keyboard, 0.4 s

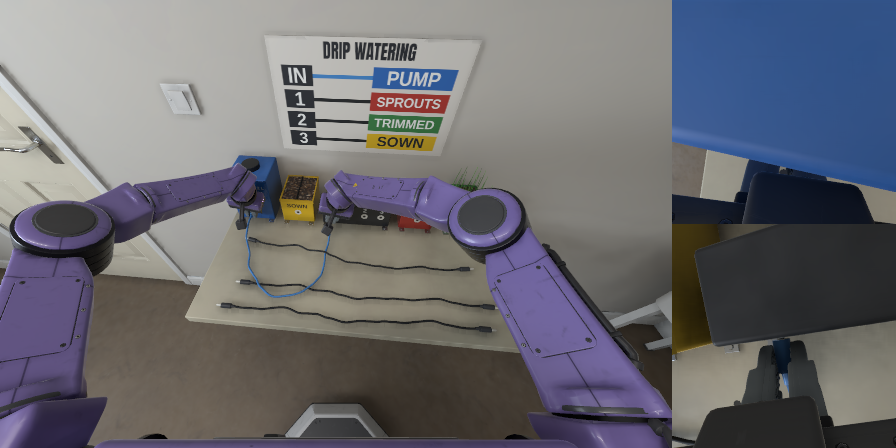R -14 589 547, -16 91 39, 98 20 -9, 12. L -277 589 573, -15 91 38, 98 19 -9, 12. Base. Head 0 49. Camera 643, 0 75 66, 100 0 0

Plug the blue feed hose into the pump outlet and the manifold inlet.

R> w4 x12 L> d1 w4 x12
